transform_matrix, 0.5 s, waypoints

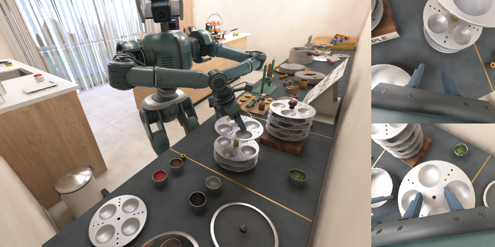R 540 -1 965, 22 41 -88, 88 -47 -1, 52. L 388 76 883, 45 -14 -88, -29 -96 1, 42. Base. Camera 925 -500 1350, -72 46 -52, 58 81 -7
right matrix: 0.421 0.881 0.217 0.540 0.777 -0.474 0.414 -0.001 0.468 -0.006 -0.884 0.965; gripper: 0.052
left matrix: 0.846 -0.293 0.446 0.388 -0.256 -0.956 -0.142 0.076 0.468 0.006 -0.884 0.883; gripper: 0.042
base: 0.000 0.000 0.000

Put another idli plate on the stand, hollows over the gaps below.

right matrix: 0.423 0.880 0.219 0.539 0.775 -0.476 0.415 -0.001 0.469 -0.006 -0.883 0.952; gripper: 0.042
left matrix: 0.846 -0.293 0.446 0.388 -0.256 -0.956 -0.143 0.076 0.468 0.006 -0.884 0.883
